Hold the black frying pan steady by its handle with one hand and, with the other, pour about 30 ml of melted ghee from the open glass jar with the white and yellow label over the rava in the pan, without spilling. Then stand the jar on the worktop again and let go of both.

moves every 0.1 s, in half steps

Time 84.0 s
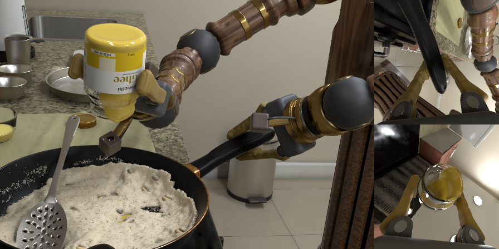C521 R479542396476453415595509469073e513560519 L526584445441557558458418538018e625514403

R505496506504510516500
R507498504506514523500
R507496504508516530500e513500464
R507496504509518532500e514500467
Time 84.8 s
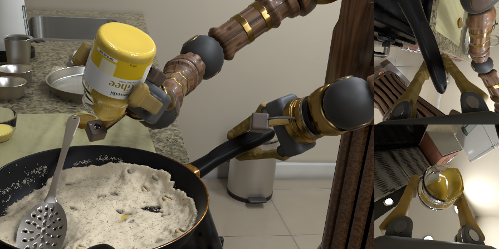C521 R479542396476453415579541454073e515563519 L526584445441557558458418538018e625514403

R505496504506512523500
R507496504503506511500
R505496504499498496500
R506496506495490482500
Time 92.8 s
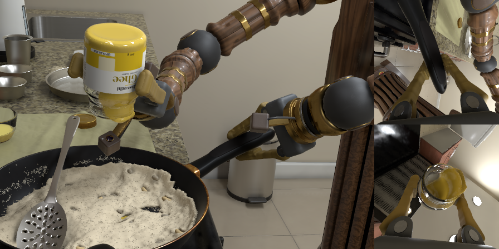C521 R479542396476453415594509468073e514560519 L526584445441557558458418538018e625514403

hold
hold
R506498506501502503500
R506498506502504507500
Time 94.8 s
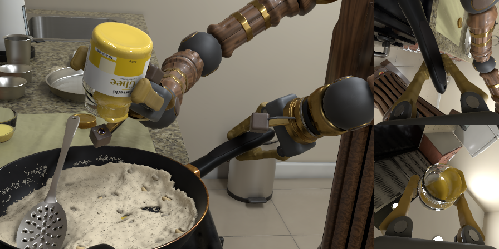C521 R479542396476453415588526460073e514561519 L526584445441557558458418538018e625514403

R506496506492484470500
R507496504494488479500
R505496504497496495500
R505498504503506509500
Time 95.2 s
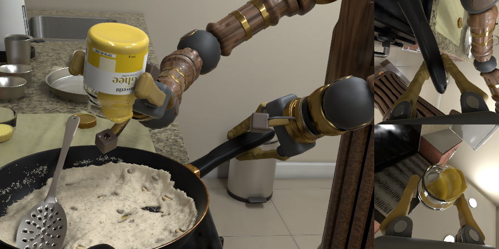C521 R479542396476453415592516465073e514560519 L526584445441557558458418538018e625514403

R505496504506514523500
R506496506508518528500
R507498504509518532500
R506498506511520533500
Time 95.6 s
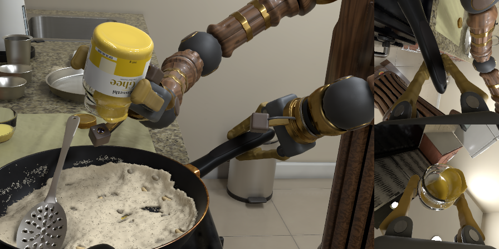C521 R479542396476453415585533458073e514561519 L526584445441557558458418538018e625514403

R505498506510520535500
R506496506510518530500
R507496504506512521500
R507496504502504507500
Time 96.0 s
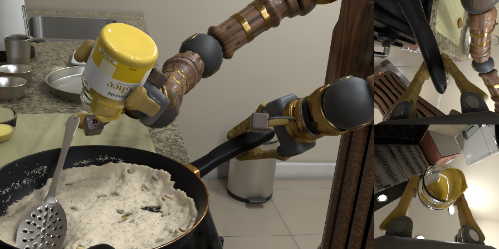C521 R479542396476453415574548453073e515562519 L526584445441557558458418538018e625514403

R507496504497496491500
R505496504493488477500
R505496506490484470500
R505496506490482465500
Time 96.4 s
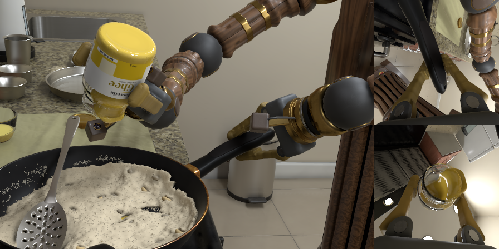C521 R479542396476453415582537456073e515562519 L526584445441557558458418538018e625514403

R505498506490480465500
R507496504490480465500
R505496506490484470500
R507496504493488475500
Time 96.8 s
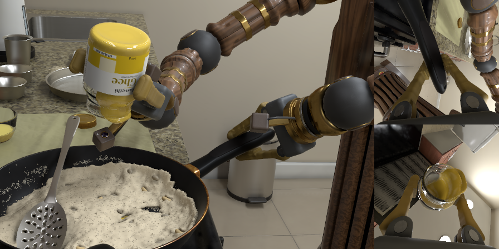C521 R479542396476452415591519464073e514560519 L526584445441557558458418538018e625514403

R506498506499496489500
R507496504503504505500
R505498506506512521500
R507496504508516528500
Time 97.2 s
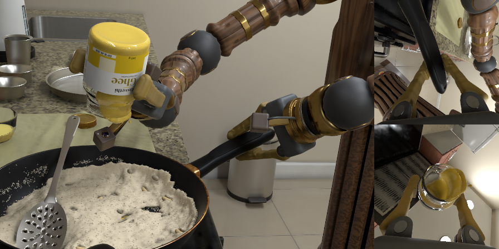C521 R479542396476453415590523462073e514561519 L526584445441557558458418538018e625514403

R507498504509518532500e513500464
R507498504509518532500
R505498504508520534500
R505496506509518532500
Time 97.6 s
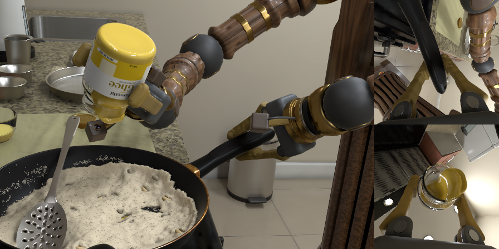C521 R479542396476453415579541454073e515562519 L526584445441557558458418538018e625514403

R505496506507514523500
hold
R506496506498498493500
R507496504494490479500
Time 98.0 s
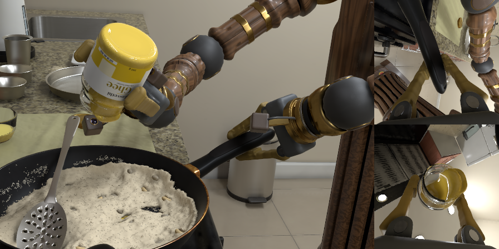C521 R479542397476453415575546453073e515563519 L526584445441557558458418538018e625514403

R507496504490484470500
R505496504489482467500
R505496504490480465500
R505498506490480465500
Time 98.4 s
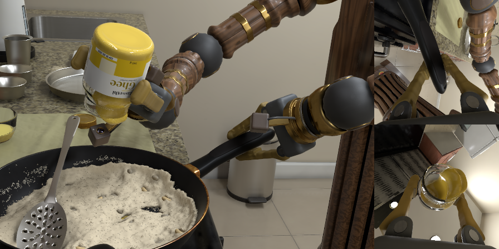C521 R479542396476453415587529459073e515562519 L526584445441557558458418538018e625514403

R505496506491482468500
R506498506494486473500
R506496506496494486500
R507496504502502501500
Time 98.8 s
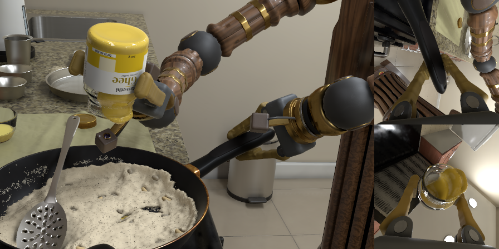C521 R479542397476453415592516465073e514561519 L526584445441557558458418538018e625514403

R507498504505510516500
R507496504506516527500
R507498504509518532500
R505496506509520532500
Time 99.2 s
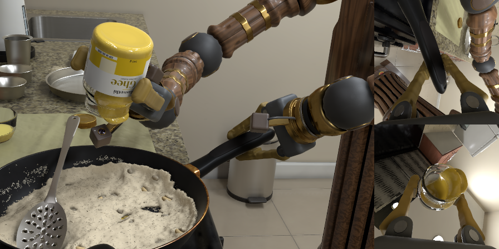C521 R479542396476453415586531459073e515562519 L526584445441557558458418538018e625514403

R505498506511520533500
R505496504509518532500
R507496504507514525500
R507496504504508516500
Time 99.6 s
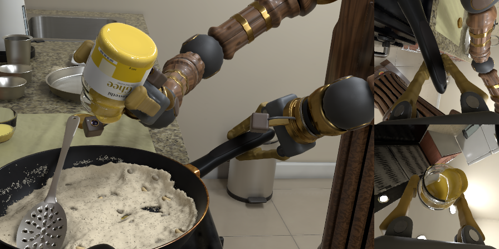C521 R479542396476453415575547453073e515563519 L526584445441557558458418538018e625514403

R506496506499500497500
R506498506495492484500
R505498506492486472500
R505498504491482468500
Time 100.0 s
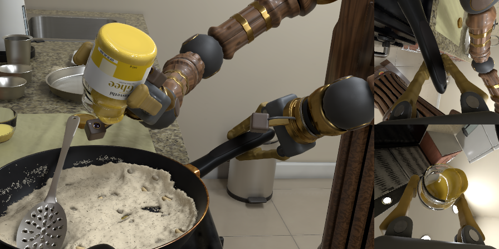C521 R479542397476453415580539455073e515562519 L526584445441557558458418538018e625514403

R505496504490482465500
R505496504490482465500
R506496506492482466500
R506496506491482468500
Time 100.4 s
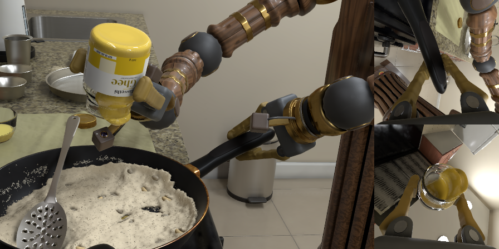C521 R479542396476453415591520463073e514561519 L526584445441557558458418538018e625514403

R506496506494486473500
R505496504495490482500
R505496504497494489500
hold
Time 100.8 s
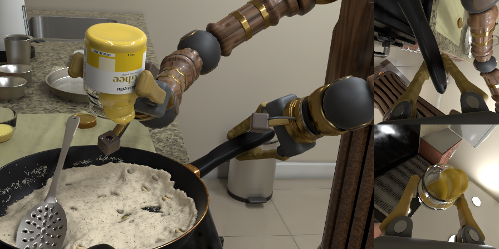C521 R479542396476453415594510468073e514560519 L526584445441557558458418538018e625514403

hold
hold
hold
hold
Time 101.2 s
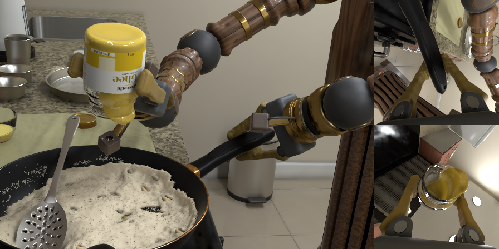C521 R479542396476453415594510468073e514560519 L526584445441557558458418538018e625514403

hold
hold
hold
hold
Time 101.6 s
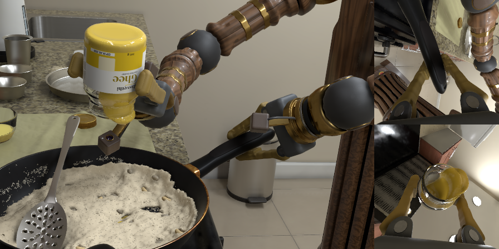C521 R479542396476453415594510468073e514560519 L526584445441557558458418538018e625514403

hold
hold
hold
R506498506
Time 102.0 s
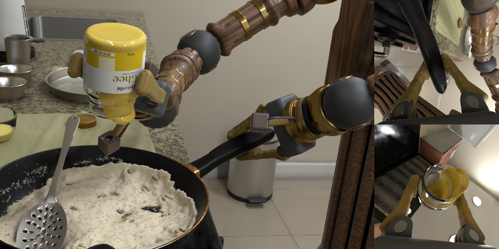C521 R479542396476453415594510468073e514560519 L526584445441557558458418538018e625514403

hold
hold
hold
hold
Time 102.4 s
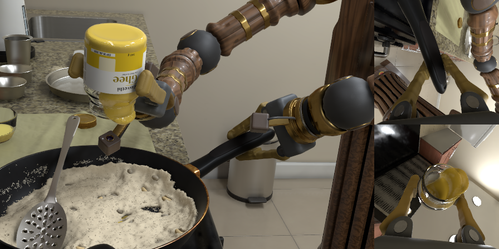C521 R479542397476453415594510468073e514560519 L526584445441557558458418538018e625514403

hold
R505496504501502503500
R505496504502504507500
R505496504504510514500
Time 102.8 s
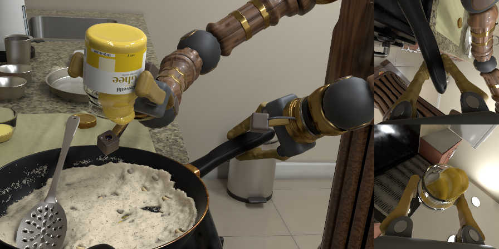C521 R479542396476453415594512467073e514560519 L526584445441557558458418538018e625514403

R507498504506512521500
R507500504509516526500
R507500504510516530500
R505500504510518530500
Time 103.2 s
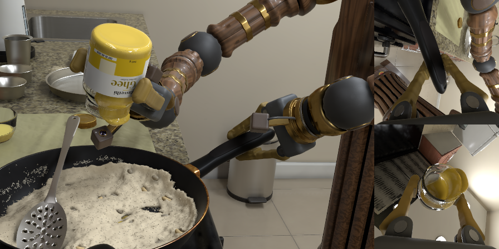C521 R479542396476453415587528460073e514561519 L526584445441557558458418538018e625514403

R505498504510518530500
R505500504510518530500
R507498504510518530500
R507498504509514526500
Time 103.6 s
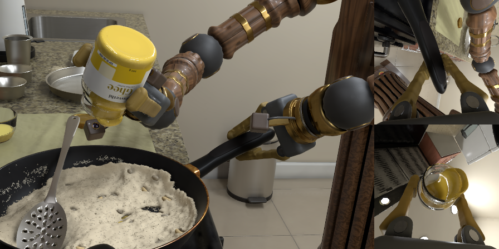C521 R479543396476454415576545454073e515562519 L526584445441557558458418538018e625514403

R505498504507510519500
R505498504501502503500
R505498504497496489500
R507496504494490477500
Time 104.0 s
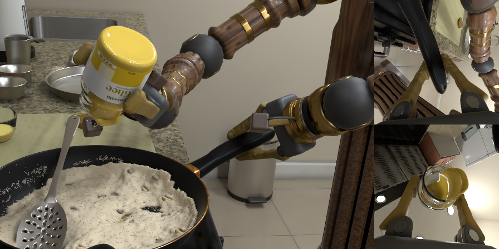C521 R478543396476454414575547453073e515562519 L526584445441557558458418538018e625514403

R507496504492486472500
R506496506491484468500
R506496506491482468500
R505496506491484468500
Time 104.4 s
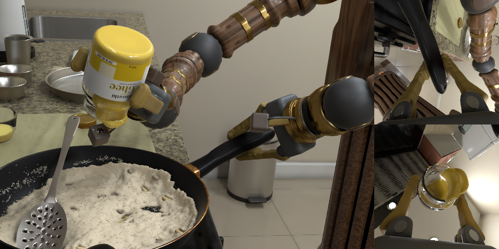C521 R479543396476454414586531459073e515562519 L526584445441557558458418538018e625514403

R505496506492486472500
hold
R506498506498498493500
R507498504501506509500
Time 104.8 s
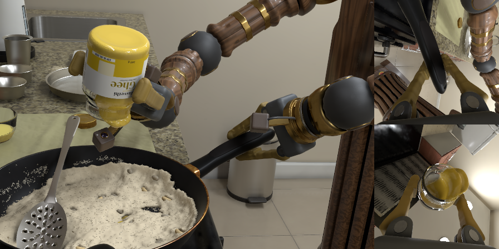C521 R478543396476454414590522463073e514561519 L526584445441557558458418538018e625514403

R507498504506512521500
R507496504508514528500
R505496506510516530500
R506496506510516530500
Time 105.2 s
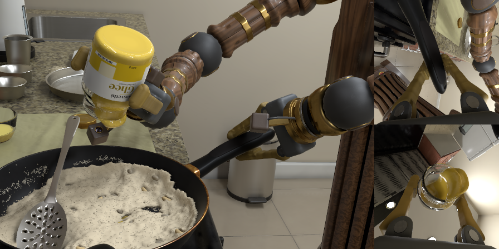C521 R478543396476454414582537457073e514562519 L526584445441557558458418538018e625514403

R506498506508518530500
R507498504507514525500
R507496504505510518500
R505496504501502503500
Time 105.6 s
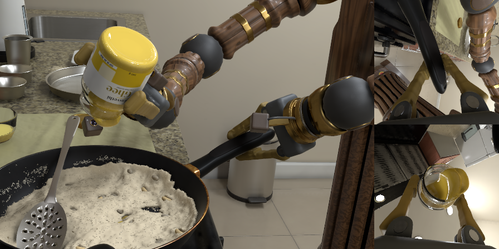C521 R479543396476454414572550453073e515562519 L526584445441557558458418538018e625514403

R505496504497496489500
R505498504493488477500
R507496504492486472500
R506496506491484468500
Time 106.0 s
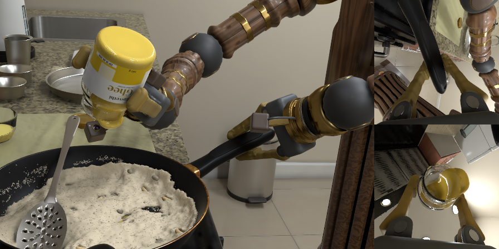C521 R479543396476454414581540456073e515562519 L526584445441557558458418538018e625514403

R506496506491484468500
R506498506491484468500
R505496506492486472500
R505496506
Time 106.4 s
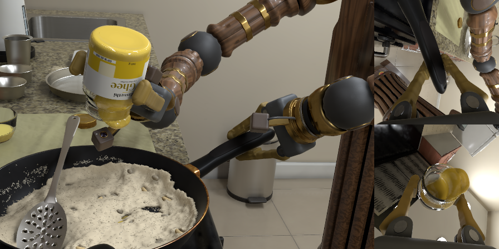C521 R479543396476454414590523462073e514561519 L526584445441557558458418538018e625514403

R505496504499498496500
R507498504503506509500
R507498504506512521500
R507498504508516528500
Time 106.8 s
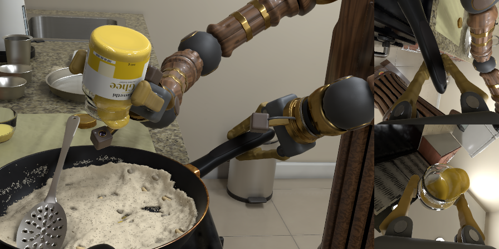C521 R479543396476454414587529460073e514561519 L526584445441557558458418538018e625514403

R507496504510516530500
R506496506509516532500
R506496506508516530500
R506498506507514525500
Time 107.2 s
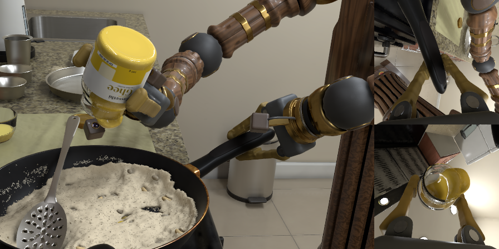C521 R479543396476454414576546454073e515562519 L526584445441557558458418538018e625514403

R505496504504510516500
R505496504499502502500
R505496504495494488500
R507496504494488477500
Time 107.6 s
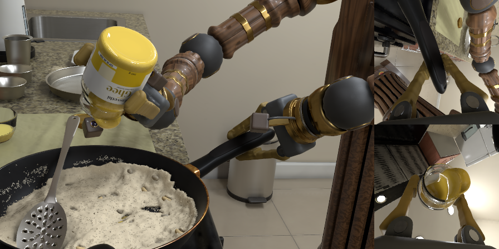C521 R479543396476454414575547454073e515562519 L526584445441557558458418538018e625514403

R506496506492486470500
R506496506491484468500
R506498506491484468500
R505496506490484470500
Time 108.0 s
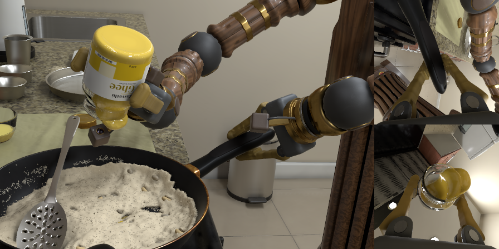C521 R479543396476454414586531459073e514561519 L526584445441557558458418538018e625514403

R505496506492486472500
hold
R507498504499498496500
R507498504503506511500
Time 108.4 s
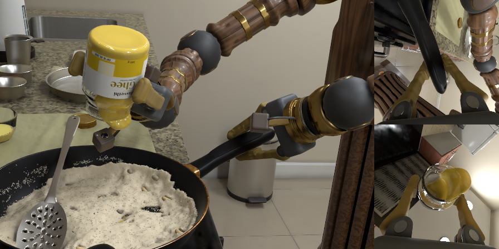C521 R478543396476454414590522463073e514561519 L526584445441557558458418538018e625514403

R507498504507512523500
R507496504508516528500
R507496504510518530500
R507498504510518530500
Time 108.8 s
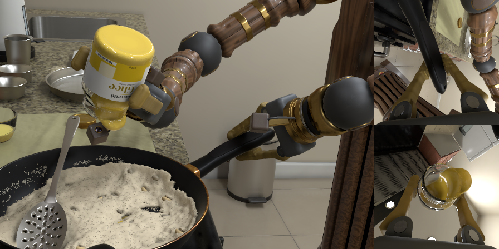C521 R479543396476454414582538457073e514561519 L526584445441557558458418538018e625514403

R505498506508518530500
R506496508507514525500
R505496512
R502496520500500500500
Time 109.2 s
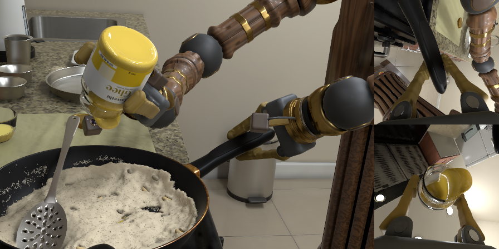C521 R478543397476454414572550453073e515562519 L526584445441557558458418538018e625514403

R501496525496494486500
R499496531493488477500
R498496533492486470500
R498498535491484468500
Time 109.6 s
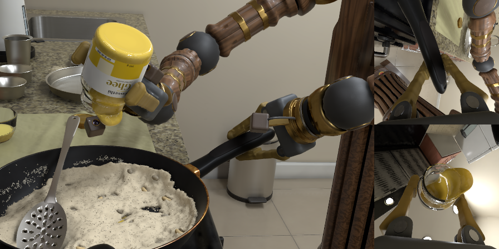C521 R477543401476455414581539456073e513562523 L526584445441557558458418538018e625514403

R498496533491484468500
R498496533490484470500
R499496531490484470500
R500496527493486477500
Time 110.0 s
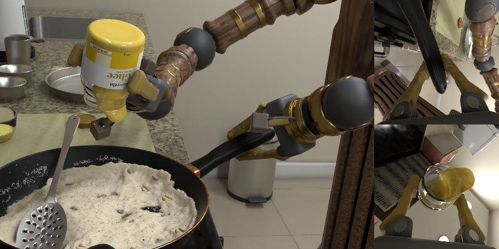C521 R476543406476454414590521463073e512561528 L526584445441557558458418538018e625514403

R500498519495490482500
R502496513
hold
hold
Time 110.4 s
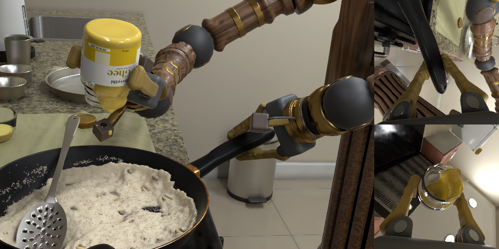C521 R476543407476455414593516466073e511560530 L526584445441557558458418538018e625514403

hold
hold
hold
hold
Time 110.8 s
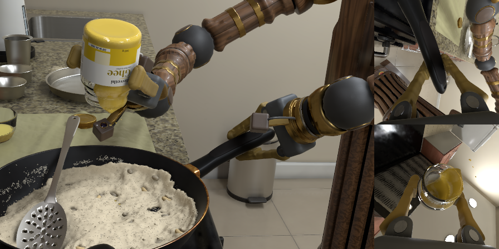C521 R476543407476455414593516466073e511560530 L526584445441557558458418538018e625514403

hold
hold
hold
hold
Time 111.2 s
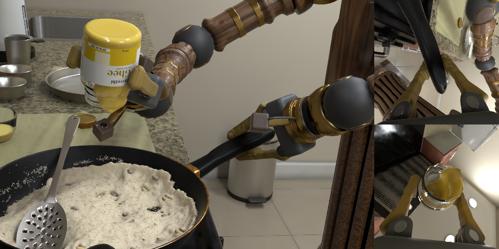C521 R476543407476455414593516466073e511560530 L526584445441557558458418538018e625514403

hold
hold
hold
hold
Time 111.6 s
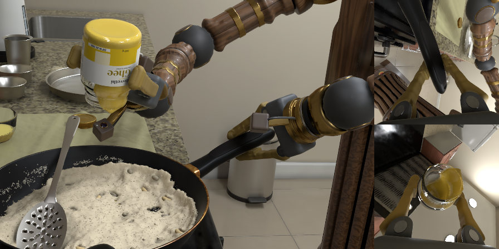C521 R476543407476455414593516466073e511560530 L526584445441557558458418538018e625514403

hold
hold
hold
hold
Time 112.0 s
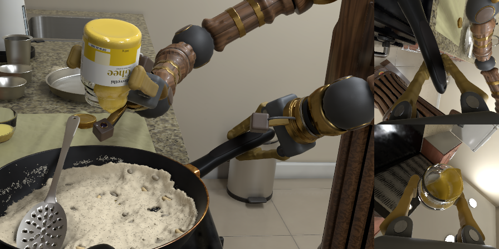C521 R476543407476455414593516466073e511560530 L526584445441557558458418538018e625514403

hold
hold
hold
hold
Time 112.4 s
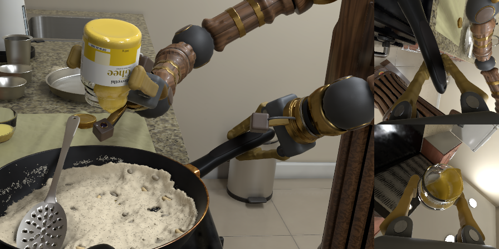C521 R476543407476455414593516466073e511560530 L526584445441557558458418538018e625514403

hold
hold
hold
hold
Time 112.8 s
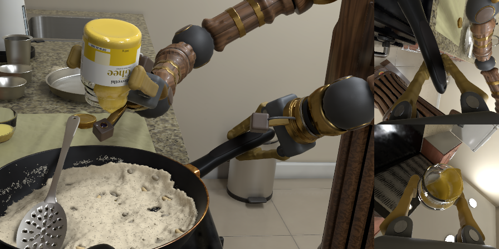C521 R476543407476455414593516466073e511560530 L526584445441557558458418538018e625514403

hold
hold
hold
hold
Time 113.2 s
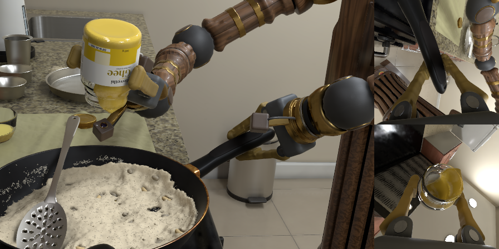C521 R476543407476455414593516466073e511560530 L526584445441557558458418538018e625514403

hold
hold
hold
hold
